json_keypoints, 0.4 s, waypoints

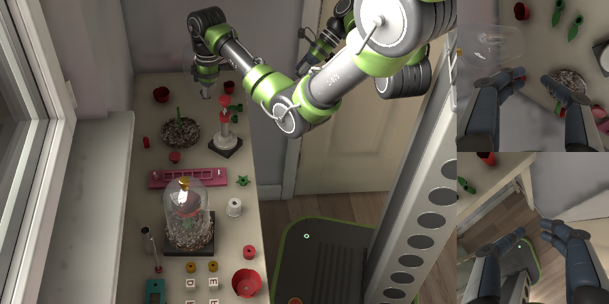R 262 -336 826, 44 -13 -89, -28 -96 0, 22, tips 0 -20 145, 12 19 147, -12 19 147. L 518 -151 879, 27 -42 -87, -37 79 -49, 24, tips 0 21 146, 12 -20 146, -12 -20 146. Base. Camera 181 893 1795, 16 -65 -74, -97 -24 -1
{"right": {"points": [209.4, -320.9, 932.4, 268.2, -315.7, 825.7, 256.2, -356.4, 825.6], "thumb": [0.0, -20.3, 145.4], "index": [11.5, 19.0, 146.7], "middle": [-11.5, 19.4, 146.7]}, "left": {"points": [486.1, -101.2, 982.7, 510.1, -134.0, 867.7, 526.6, -168.7, 889.4], "thumb": [0.0, 21.1, 145.9], "index": [11.5, -20.1, 146.5], "middle": [-11.5, -20.1, 146.5]}, "base": [0.0, 0.0, 0.000]}

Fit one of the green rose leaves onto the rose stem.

{"right": {"points": [209.5, -319.8, 938.4, 266.5, -315.1, 830.8, 253.7, -355.6, 830.6], "thumb": [0.0, -19.9, 145.3], "index": [11.5, 19.1, 146.6], "middle": [-11.5, 19.5, 146.6]}, "left": {"points": [469.1, -144.5, 946.0, 478.0, -146.5, 824.3, 480.4, -190.1, 833.4], "thumb": [0.0, 21.4, 145.9], "index": [11.5, -20.4, 146.8], "middle": [-11.5, -20.4, 146.8]}}
